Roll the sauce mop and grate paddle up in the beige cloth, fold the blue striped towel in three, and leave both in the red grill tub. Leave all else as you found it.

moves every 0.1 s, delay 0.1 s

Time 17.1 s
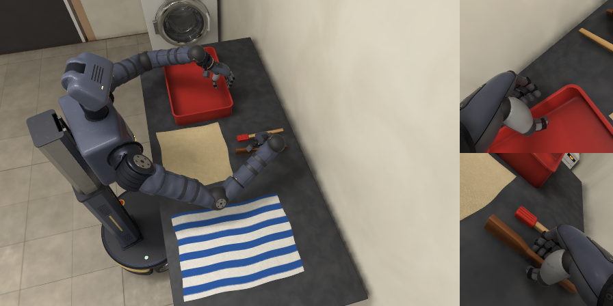C557 R539798449500600500475500597026t515526624i521568625m504567625r488566622l472570609e492775379 L496768520500600500403500477040t515481624i521426625m504426625r488425622l473423609e405753544

Rt500503500i500496500m500495500r500494500l500495500
Rt500504500i500496500m500495500r500494500l500494500
Rt500504500m500495500r500494500l500494500
Rt500504500i500496500m500495500r500494500l500494500
Rt500504500i500496500m500495500r500494500l500494500
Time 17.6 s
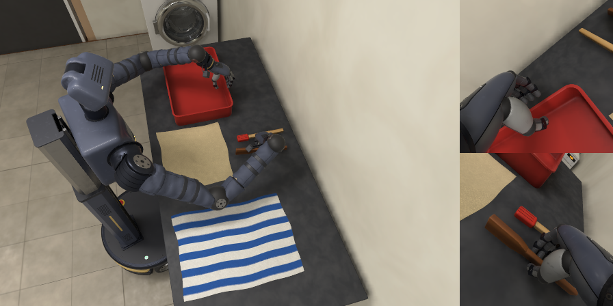C557 R539798449500600500475500597014t515531624i521562625m504560625r487557622l472561610e492775379 L496768520500600500403500477040t515481624i521426625m504426625r488425622l473423609e405753544

Rt500504500i500496500m500495500l500494500
Rt499500500i500496500m500495500r500499499l500494500
Rt500499500i500496500m500499500
Rt500506498i500499499m500499499r500499499l501500500
Rt501514496i499497498m500498498
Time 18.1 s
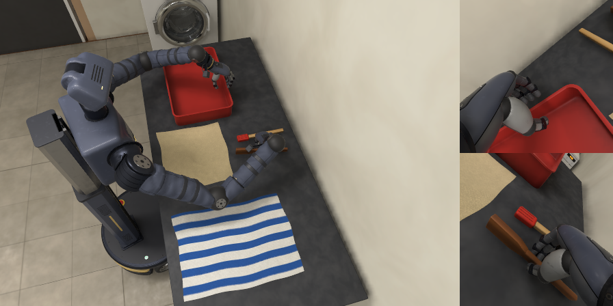C557 R539798449500600500475500597010t515531625i521558626m504555626r487553621l472553610e492775379 L496768520500600500403500477040t515481624i521426625m504426625r488425622l473423609e405753544

Rt502520494i499494497m501496498r500498499
Ri499492497
Rt501516495i500491497m501495498
Rr501498499
R499500500
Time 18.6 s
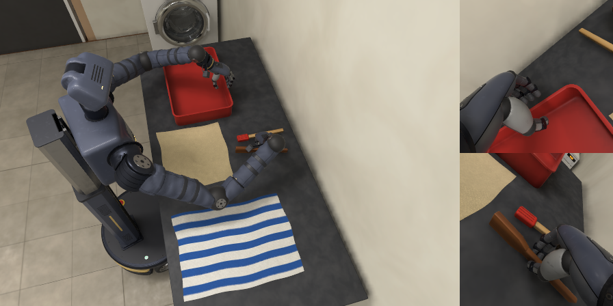C557 R539798449500600500475500597007t516536624i521559625m505556625r487552621l473555610e492775379 L496768520500600500403500477040t515481624i521426625m504426625r488425622l473423609e405753544

Rt500515494
hold
hold
hold
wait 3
R499499499
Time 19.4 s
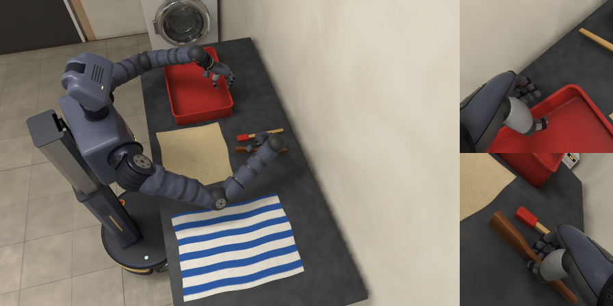C557 R539798449500600500475500597007t516535624i521559625m505556625r488552621l473555610e492775379 L496768520500600500403500477040t515481624i521426625m504426625r488425622l473423609e405753544

R499492499
R500482500
R497474499500503500500
R492473497500508500500
R487477495500513500500 L499500502500503500500
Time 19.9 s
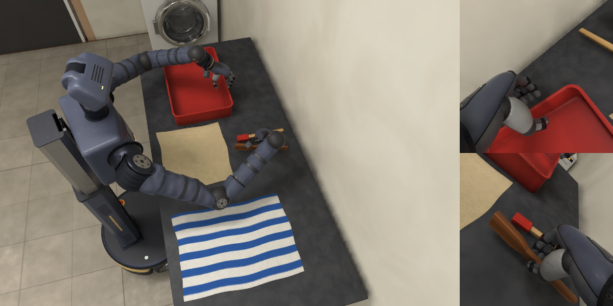C557 R538790449500600500478500598007t516535624i521559625m505556625r488552621l473555610e494774378 L496768520500600500403500477040t515481624i521426625m504426625r488425622l473423609e405753544

R484485494500516500500t499515495m500494497 L498500505500508500500
R483489494500517500500 L497501509500512500500
R484491495500517500500 L496502512500515500500
R485491495500516501500 L495502513500517500500
R486491495500515501500 L495502514500518500500
